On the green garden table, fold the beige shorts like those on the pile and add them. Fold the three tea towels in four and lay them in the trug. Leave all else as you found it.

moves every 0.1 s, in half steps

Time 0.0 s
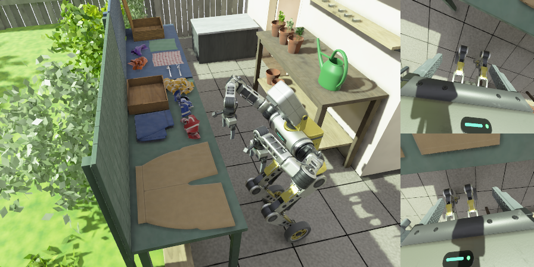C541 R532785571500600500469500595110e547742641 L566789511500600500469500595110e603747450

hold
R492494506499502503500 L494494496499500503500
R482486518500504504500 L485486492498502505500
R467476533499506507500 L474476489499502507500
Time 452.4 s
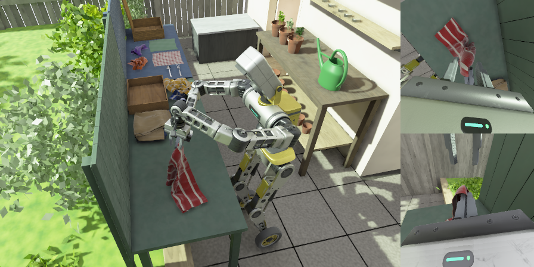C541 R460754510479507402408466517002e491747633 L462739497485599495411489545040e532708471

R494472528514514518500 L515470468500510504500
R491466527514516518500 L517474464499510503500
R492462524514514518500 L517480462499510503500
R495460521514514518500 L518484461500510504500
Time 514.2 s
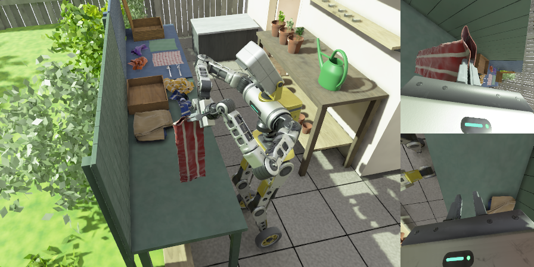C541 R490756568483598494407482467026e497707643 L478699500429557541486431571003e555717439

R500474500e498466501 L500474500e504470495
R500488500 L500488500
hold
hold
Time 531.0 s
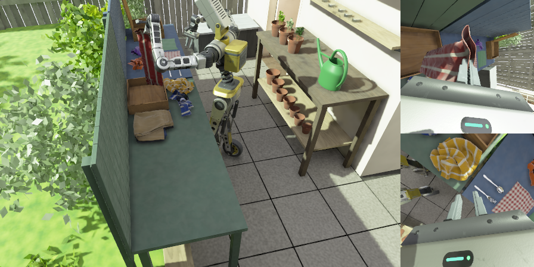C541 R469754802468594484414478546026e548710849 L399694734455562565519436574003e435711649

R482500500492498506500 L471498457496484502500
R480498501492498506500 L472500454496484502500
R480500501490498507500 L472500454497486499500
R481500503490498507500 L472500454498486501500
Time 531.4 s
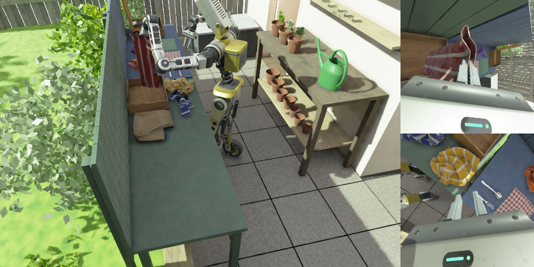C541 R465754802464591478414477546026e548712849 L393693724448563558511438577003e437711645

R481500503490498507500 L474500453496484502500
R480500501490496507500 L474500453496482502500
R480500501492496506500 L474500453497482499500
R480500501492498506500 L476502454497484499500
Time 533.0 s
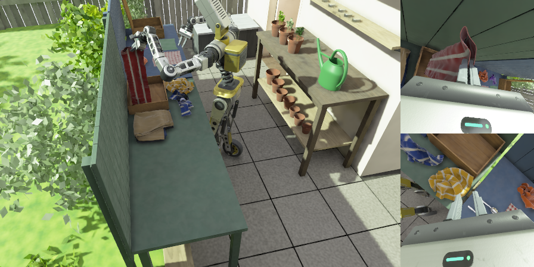C541 R454753803454579460415474546026e547716849 L380709697431566529484446583003e445716631

L501514502
hold
L500500500
hold
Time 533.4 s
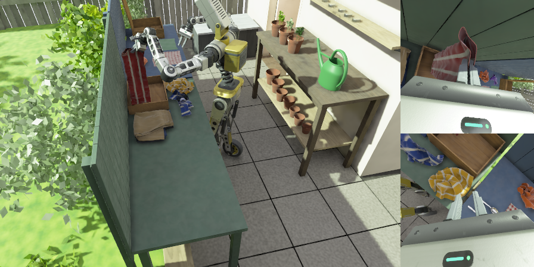C541 R455753803454579460415474546026e547716849 L380711698431567529483447583003e446716630

hold
hold
hold
hold
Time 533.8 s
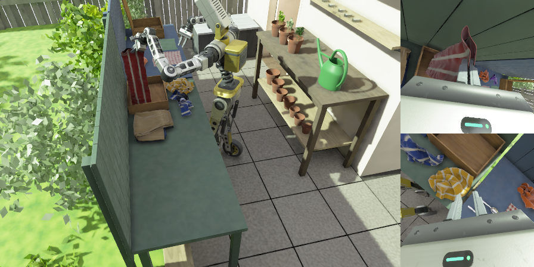C541 R455753803454579460415474546026e547716849 L380711698431567529483447583003e446716630

hold
R500500500498500501500
hold
R500500500
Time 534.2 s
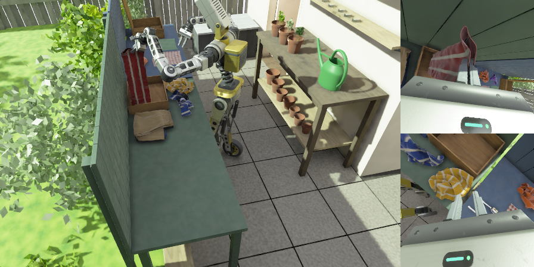C541 R454753803454579460415474546026e548716849 L380711698431567529483447583003e446716630

hold
hold
hold
hold
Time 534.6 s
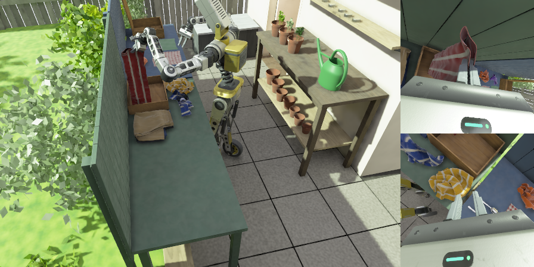C541 R454753803454579460415474546026e548716849 L380711698431567529483447583003e446716630

hold
hold
hold
hold
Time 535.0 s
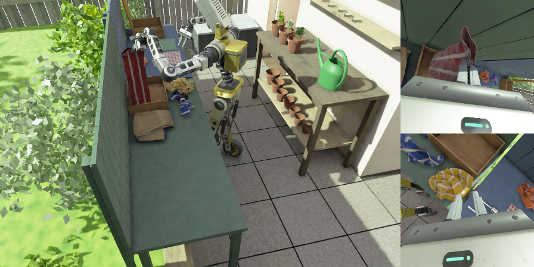C541 R454753803454579460415474546026e548716849 L380711698431567529483447583003e446716630

hold
hold
hold
hold
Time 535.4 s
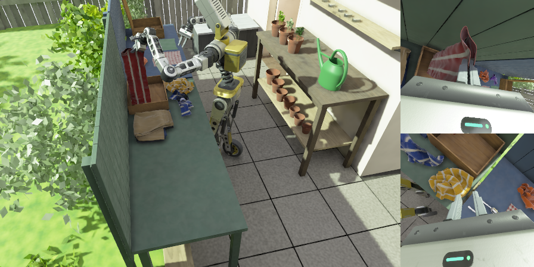C541 R454753803454579460415474546026e548716849 L380711698431567529483447583003e446716630

hold
hold
hold
L500506504497500499500
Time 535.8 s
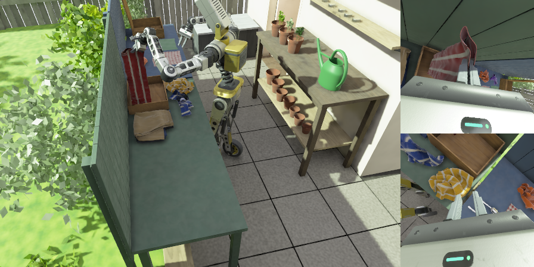C541 R454753803454579460415474546026e548716849 L380711698431567529483447583003e446716630

L499510512
L498516519497500499500
L498520523497500499500
L498520526496500500500
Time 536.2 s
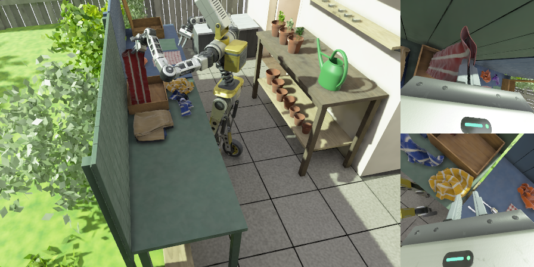C541 R454753803454579460415474546026e548716849 L379715702432568528483449584003e444717632

L497518529
L495518530497500499500
L495518530497500499500
L495516530497500499500
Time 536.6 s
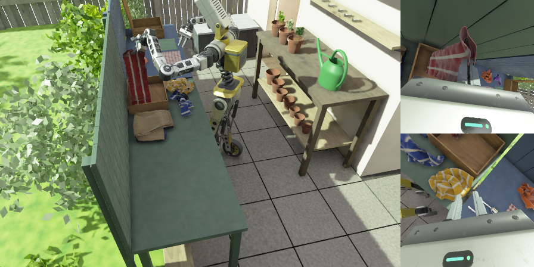C541 R454753803454579460415474546026e548716849 L378719708432569526483451586003e441718637

L496512531497500499500
L494512532497500499500
L493512530497500499500
L493514530497500499500
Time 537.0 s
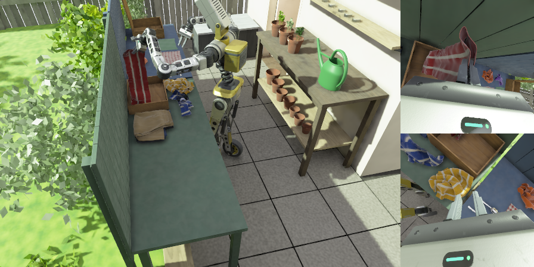C541 R454753803454579460415474546026e548716849 L377721715433570525483453586003e438718642

L495514530
L495516530498500501500
L495518530498500501500
L494518528497500499500
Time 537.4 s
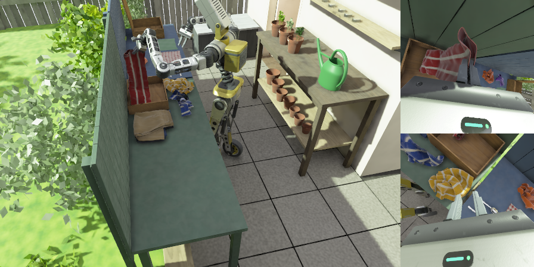C541 R454753803454579460415474546026e548716849 L376725721433570524483454587003e435719647

L494518528497500499500
L494518528
L496520527498500501500
L496520527
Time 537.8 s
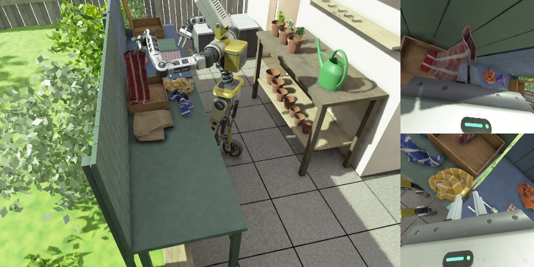C541 R454753803454579460415474546026e548716849 L375729727433570523483455588003e433720652

L494520528
L496522527497500499500e494500519
L497522524
L497516520
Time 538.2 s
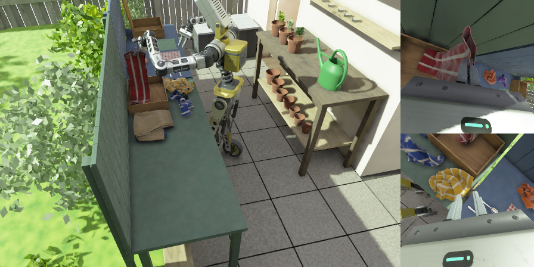C541 R454753803454579460415474546026e548716849 L374734733433571522483456588003e432721657

L497514515
hold
hold
hold
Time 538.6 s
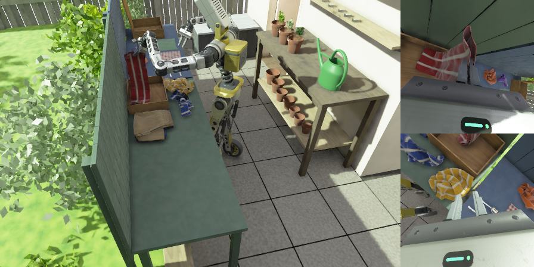C541 R454753803454579460415474546026e548716849 L373735734433571522483456588003e431722658

hold
hold
hold
hold
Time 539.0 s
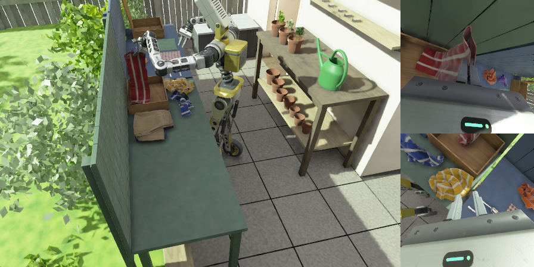C541 R454753803454579460415474546026e548716849 L373735734433571522483456588003e431722658

hold
hold
hold
hold
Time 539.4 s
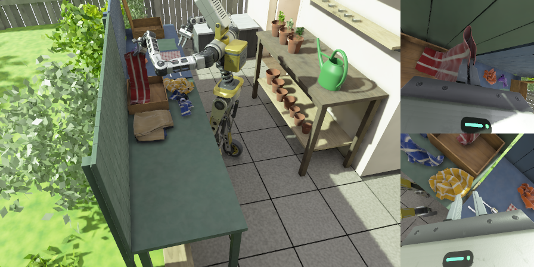C541 R454753803454579460415474546026e548716849 L373735734433571522483456588003e431722658

hold
L499506507
L498512514
L498518523497500499500
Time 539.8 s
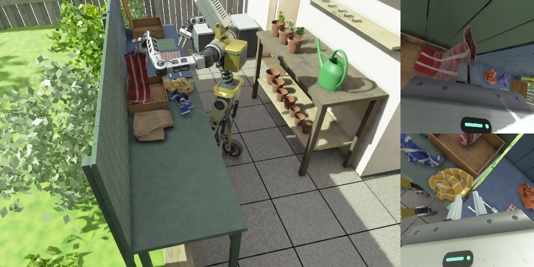C541 R454753803454579460415474546026e548716849 L373737736433571522483456588003e431722659

L497522529
L498524530
L498524530
L498526530
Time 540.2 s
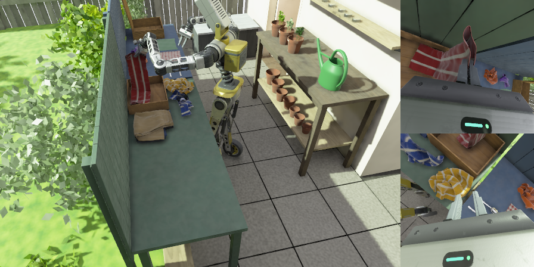C541 R454753803454579460415474546026e548716849 L373742743433571521483457589003e430724665

L496526531
L495526530
L497526529498500501500
L497526529
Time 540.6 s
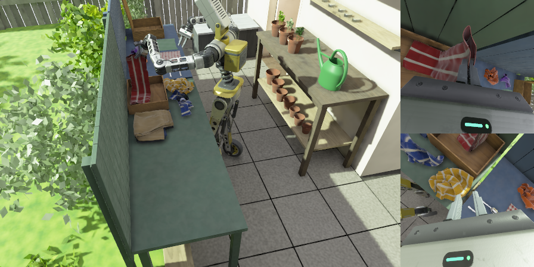C541 R454753803454579460415474546026e548716849 L372748749433571521483458589003e430726671

L497526529
L497528529
L496528527
L494526528
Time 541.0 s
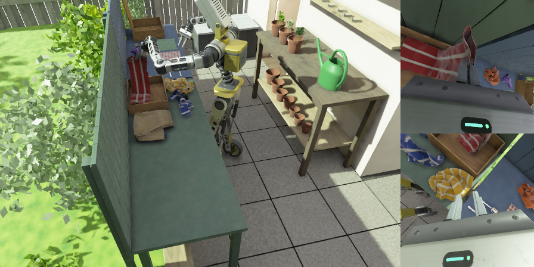C541 R454753803454579460415474546026e548716849 L371753755433571521483458589003e430729676

L494528528e499500525
L496530527e501504524
L496528527
L496528527
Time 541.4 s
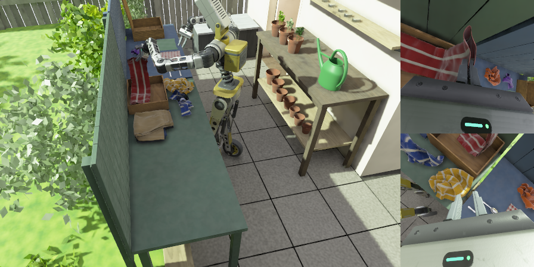C541 R454753803454579460415474546026e548716849 L369760761433571521483458589003e430730682

L495530525
L495528525
L494528523
L497524520
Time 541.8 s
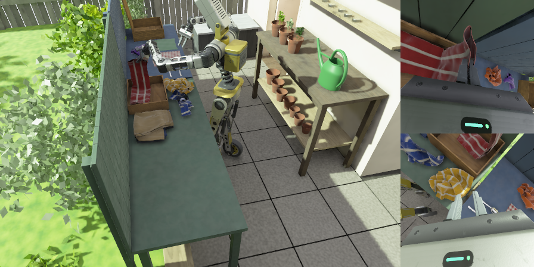C541 R454753803454579460415474546026e548716849 L368766767433571521483458589003e431733688

L498518514
L499508507
hold
L500500500
hold
L499500498
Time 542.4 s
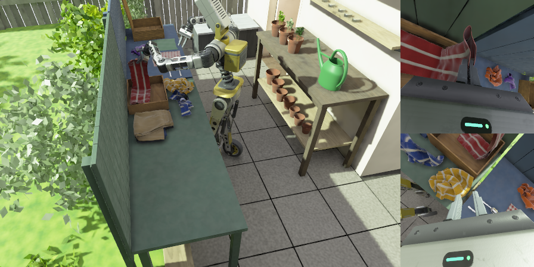C541 R454753803454579460415474546026e548716849 L368768768433571521483458589003e431734690

L500502491
L500504482500502500500
L500508473500504500500
L500510464
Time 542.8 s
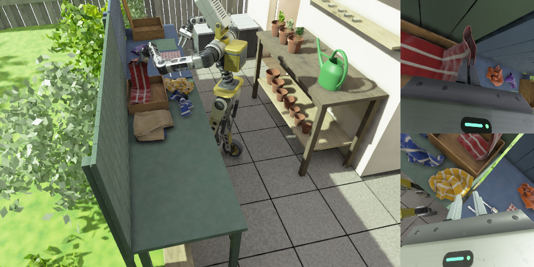C541 R454753803454579460415474546026e548716849 L368769764433571522485458589003e431735686

L500512462502504499500
L500512462502504499500
L500516462499504498500e500502457
L499516462500504500500e500498460
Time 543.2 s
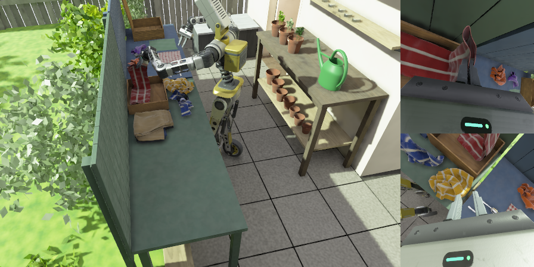C541 R454753803454579460415474546026e548716849 L368772755434571525487457589003e431736676

L500516464500504500500e503504458
L500520464502504499500
L500520464
L500522466
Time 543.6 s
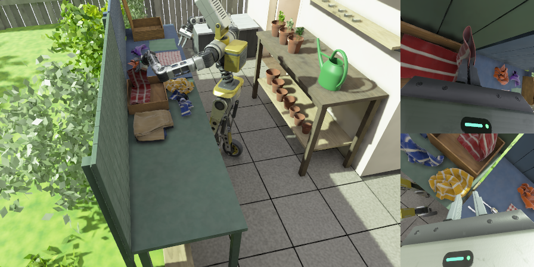C541 R454753803454579460415474546026e548716849 L368776748435571527489456589003e432738667

L501522468503500501500
L499526467
L500526469503500501500
L501528470
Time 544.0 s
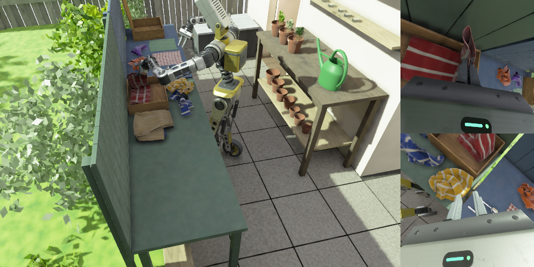C541 R454753803454579460415474546026e548716849 L368781741435570528489454588003e434740661

L501528470
L499528471502500499500
L499528471503500501500
L501530470503500501500
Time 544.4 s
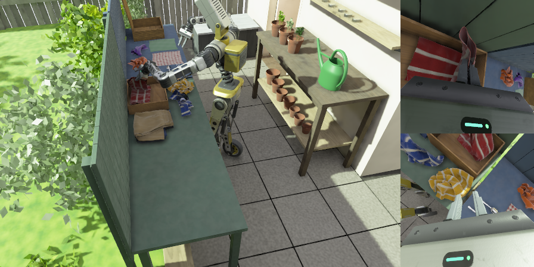C541 R454753803454579460415474546026e548716849 L368788734434570529489453588003e436742655

L501530472
L501528472503500501500
L501530472e509500478
L500530473502500499500
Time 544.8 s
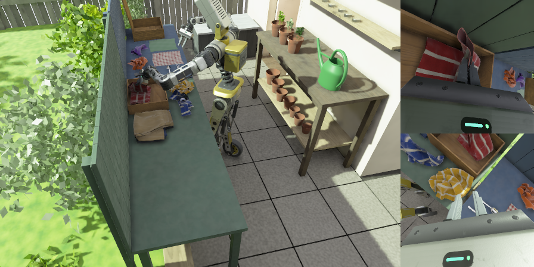C541 R454753803454579460415474546026e548716849 L369794728434569530489451587003e438743650

L501532475502500499500
L502532474503500501500
L501532475503500501500
L501532475
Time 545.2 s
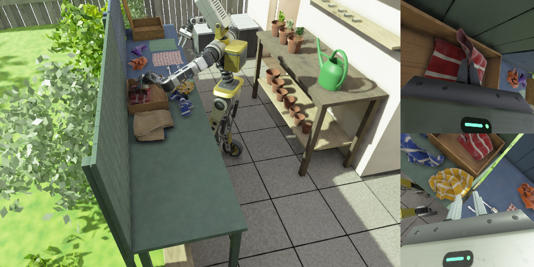C541 R454753803454579460415474546026e548716849 L369801723434568532489450586003e441745646

L501532475502500499500
L502532477503500501500
L502534477
L502536479503500501500
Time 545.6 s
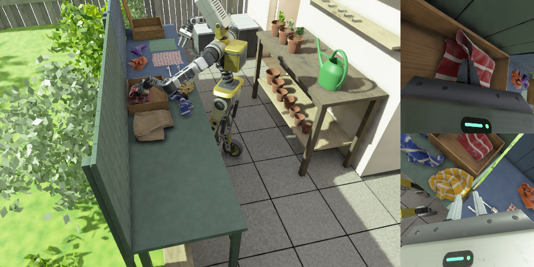C541 R454753803454579460415474546026e548716849 L369808718434568532489449585003e443747644

L502536479
L503534480
L501526484
L502520490502500499500
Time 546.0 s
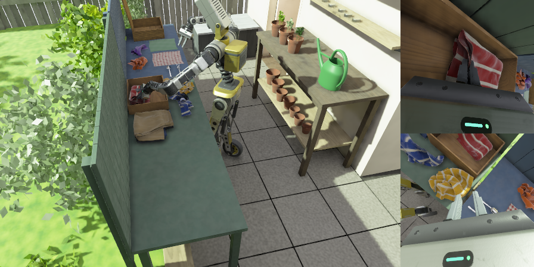C541 R454753803454579460415474546026e548716849 L369815714434567533489448585003e445749642

L502512495
hold
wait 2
L500500500
L501504497
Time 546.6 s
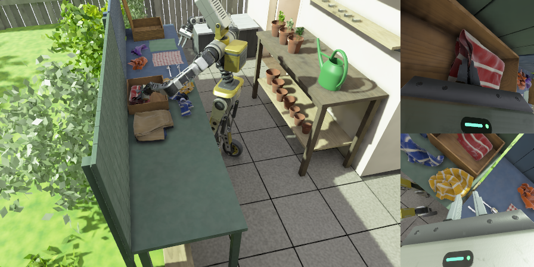C541 R454753803454579460415474546026e548716849 L370816714434567534489447584003e445750642

L502508495501500502500
L501510493
L502508495
L503506496500500500512
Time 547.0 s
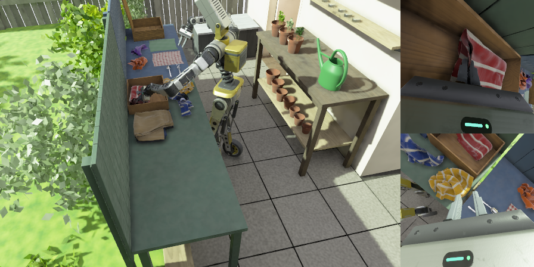C541 R454753803454579460415474546026e548716849 L370818712434567534489447584006e446751642

L501502502
L500498504500500500511
L499494507
L499494507
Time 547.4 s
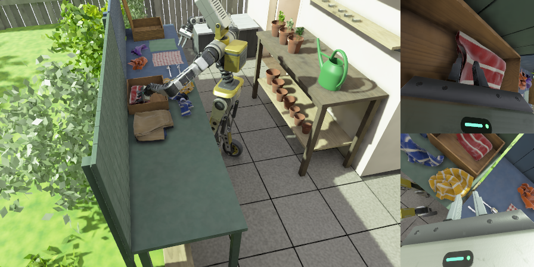C541 R454753803454579460415474546026e548716849 L370817713434567534489447584026e446751642

hold
hold
L502498490496500500500
L504496478491500500500
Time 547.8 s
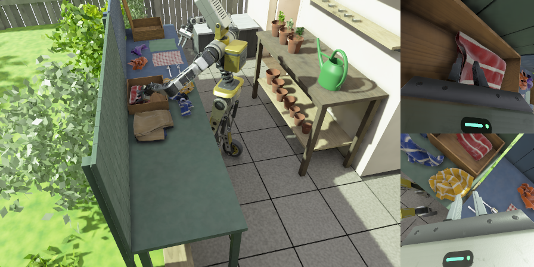C541 R454753803454579460415474546026e548716849 L370817712434567532489449585026e446751642

L504492469486500498500e495474487
L503488467480500497500
L501480468478500496500
L505474470476500497500
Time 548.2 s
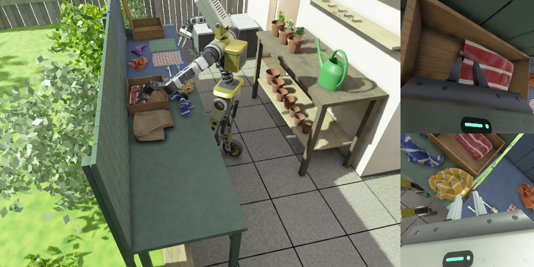C541 R454753803454579460415474546026e548716849 L371814705435573522488462592026e445745639

L502462474479500498500
L502452481481500498500
L502444486487500497500
L501438493493500499500
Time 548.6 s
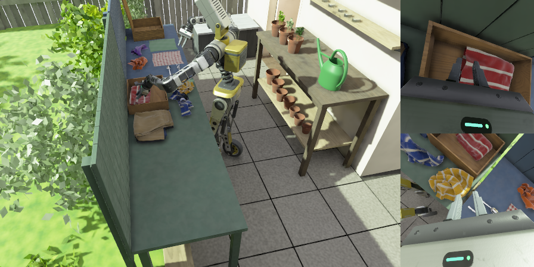C541 R454753803454579460415474546026e548716849 L372803701436576513488473596026e444740637

L499434498
L500436500
L500460500
hold
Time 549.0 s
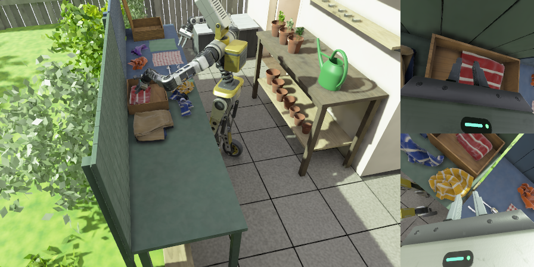C541 R455753803454579460415474546026e548716849 L372792701436576513488474596026e445736635

hold
hold
L500500500
R503504496499502498519 L503496501500502500509
R508510494494508496500 L504492500500506500500
